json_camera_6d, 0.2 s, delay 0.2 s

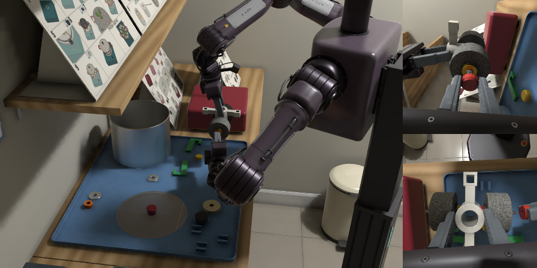R 68 -87 1686, 26 80 53, -8 57 -82, 41. L 52 18 1627, -3 -58 82, 0 82 58, 25. Base. Camera 1008, 1 -85 -52
{"right": {"position": [0.068, -0.087, 1.686], "rotation": [0.961, -0.171, -0.217, -0.083, 0.569, -0.818], "gripper": 0.041}, "left": {"position": [0.052, 0.018, 1.627], "rotation": [1.000, -0.018, 0.022, 0.002, 0.817, 0.577], "gripper": 0.025}, "base": [0.000, 0.000, 0.000]}

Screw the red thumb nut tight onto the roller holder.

{"right": {"position": [0.068, -0.089, 1.684], "rotation": [0.961, -0.172, -0.218, -0.083, 0.570, -0.817], "gripper": 0.031}, "left": {"position": [0.051, 0.018, 1.627], "rotation": [1.000, -0.018, 0.021, 0.002, 0.817, 0.577], "gripper": 0.000}, "base": [0.000, 0.000, 0.000]}
